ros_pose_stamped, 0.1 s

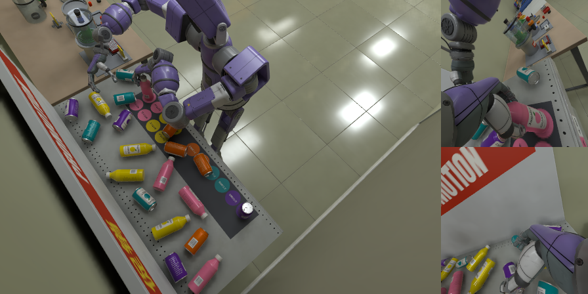R 438 -258 195, 2 87 -50, 96 -15 -22, 78, tips 15 0 124, 21 93 126, 4 93 126, -12 93 122. L 264 -225 114, 23 13 -97, -49 87 0, 47, tips 15 -15 125, 22 -77 125, 4 -78 126, -13 -71 122. Base. Camera 569 631 1214, -32 -29 -90, -78 63 7
right_pose: {position: {x: 0.4379, y: -0.2584, z: 0.1946}, orientation: {x: -0.693, y: -0.519, z: -0.310, w: 0.393}}
right_gripper: {position: 0.0779}
right_thumb: {thumb_x: 0.0148, thumb_y: 0.0003, thumb_z: 0.1245}
right_index: {index_x: 0.0210, index_y: 0.0932, index_z: 0.1255}
right_middle: {middle_x: 0.0041, middle_y: 0.0931, middle_z: 0.1256}
right_ring: {ring_x: -0.0124, ring_y: 0.0934, ring_z: 0.1219}
left_pose: {position: {x: 0.2639, y: -0.2248, z: 0.1136}, orientation: {x: -0.251, y: 0.959, z: 0.033, w: 0.127}}
left_gripper: {position: 0.0468}
left_thumb: {thumb_x: 0.0152, thumb_y: -0.0155, thumb_z: 0.1246}
left_index: {index_x: 0.0217, index_y: -0.0768, index_z: 0.1255}
left_middle: {middle_x: 0.0041, middle_y: -0.0777, middle_z: 0.1256}
left_ring: {ring_x: -0.0127, ring_y: -0.0706, ring_z: 0.1219}
base: {forward: 0.0000, left: 0.0000, turn_left: 0.000}

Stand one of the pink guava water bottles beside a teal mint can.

right_pose: {position: {x: 0.4523, y: -0.2669, z: 0.1867}, orientation: {x: -0.726, y: -0.492, z: -0.312, w: 0.365}}
right_gripper: {position: 0.0776}
right_thumb: {thumb_x: 0.0149, thumb_y: 0.0006, thumb_z: 0.1245}
right_index: {index_x: 0.0210, index_y: 0.0938, index_z: 0.1255}
right_middle: {middle_x: 0.0041, middle_y: 0.0925, middle_z: 0.1256}
right_ring: {ring_x: -0.0124, ring_y: 0.0931, ring_z: 0.1219}
left_pose: {position: {x: 0.2639, y: -0.2247, z: 0.1126}, orientation: {x: -0.255, y: 0.958, z: 0.033, w: 0.126}}
left_gripper: {position: 0.0473}
left_thumb: {thumb_x: 0.0153, thumb_y: -0.0144, thumb_z: 0.1246}
left_index: {index_x: 0.0216, index_y: -0.0778, index_z: 0.1254}
left_middle: {middle_x: 0.0042, middle_y: -0.0787, middle_z: 0.1255}
left_ring: {ring_x: -0.0127, ring_y: -0.0721, ring_z: 0.1219}
base: {forward: 0.0000, left: 0.0002, turn_left: 0.000}
